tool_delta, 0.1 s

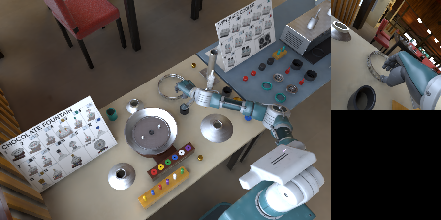R 44 1164 795, -21 94 29, -55 -35 76, 20, tips 15 29 124, 21 64 125, 4 64 125, -12 65 122, -28 67 109. Base. Camera 1222, -3 86 51, 100 3 0

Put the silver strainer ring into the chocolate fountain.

R499497507t500500500i500500500r500500500l500500500
